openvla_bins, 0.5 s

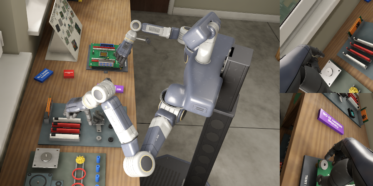R -105 -180 2072, -27 64 72, -36 63 -69, 25, tips 15 19 125, 15 75 125, 7 43 74, -10 41 66, -21 39 60. L -256 103 1420, -12 74 66, 93 31 -19, 72, tips 15 13 123, 15 -106 123, 6 -43 74, -10 -40 66, -21 -39 59. Base. Camera 1293, 11 -74 -66

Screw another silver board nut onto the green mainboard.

129 124 125 128 128 128 66 128 128 128 128 128 128 128 128 128 128 128 128 128 128 128 128 128 128 128 128 128 192 128 128 128 128 128 128 128 128 128 128 128 128 128 128 128 128 128 128
